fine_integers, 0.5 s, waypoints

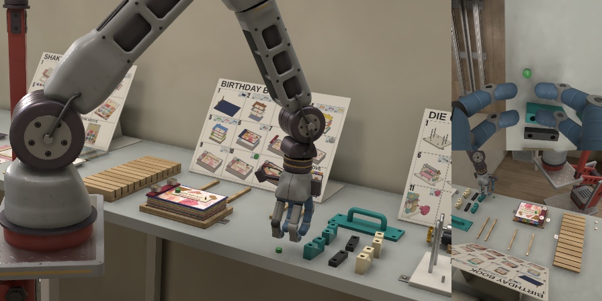R 773 47 42, 1 0 -100, 58 81 1, 19, tips 19 -18 131, 18 17 131, -18 17 131, -18 -17 130. Base. Camera 376 -1099 557, 20 94 -27, 98 -19 6
77312,4745,4175,9580,29861,80,1881,1889,-1770,13075,1842,1710,13081,-1842,1744,13054,-1842,-1735,13049,0,0,0

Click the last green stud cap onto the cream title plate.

76882,5205,795,9687,29819,78,1880,1889,-1764,13075,1842,1721,13074,-1842,1701,13021,-1842,-1745,13041,29,-33,0
